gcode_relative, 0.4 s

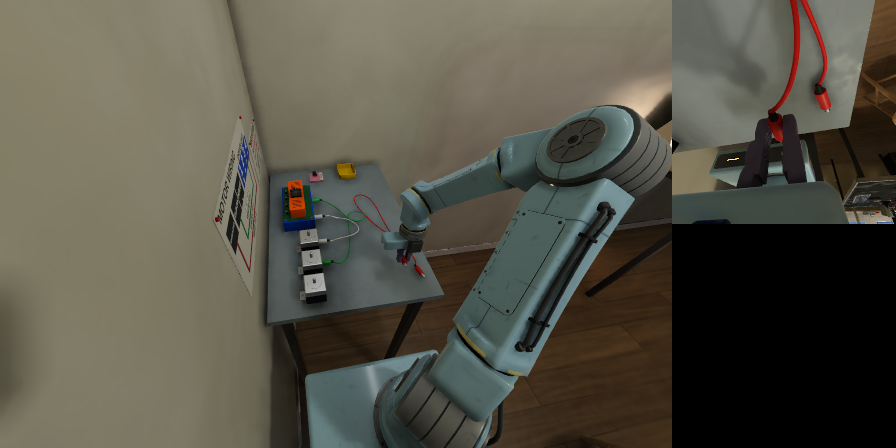R 420 -108 61, -13 4 -99, -6 -100 -3, 13. Base. Camera 20 170 658, 68 -12 -72, -18 -98 0

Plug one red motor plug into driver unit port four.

G91 G1 X54.0 Y34.8 Z4.7 A1.6 B0.1 C-16.0 S0.3
